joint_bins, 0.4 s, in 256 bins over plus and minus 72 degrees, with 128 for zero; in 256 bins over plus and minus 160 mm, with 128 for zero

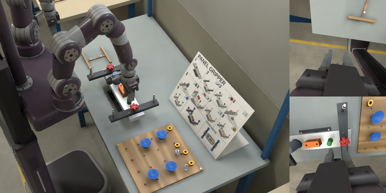R joints 4 11 43 110 2 15 0, 345 -203 152, 0 1 -100, -9 -100 -1, 30. L joints 48 13 38 111 0 18 -60, 261 409 166, 0 0 -100, -21 -98 0, 37. Torso joints 815. Base. Camera -271 -1192 1448, 39 54 -74, 82 -58 0

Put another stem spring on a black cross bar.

157 143 126 113 128 130 118 80 128 128 128 128 128 128 128 100 128 128 128 128
